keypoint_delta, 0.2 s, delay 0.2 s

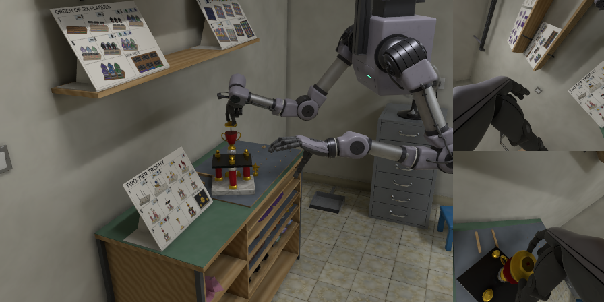R -1 636 1866, 0 99 -13, -16 13 98, 33, tips 15 13 114, 24 78 113, 5 45 63, -12 43 56, -28 40 51. L 161 548 1220, -75 65 -7, 65 73 -18, 96, tips 15 12 123, 26 -105 124, 5 -106 125, -16 -106 122, -40 -102 103. Base. Camera 975, -2 38 92, 100 4 0

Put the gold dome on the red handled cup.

R499503501497501513502498483t502514497i499490498m500500500r500500500l500500500 L500500500500500500500500500 B500500500
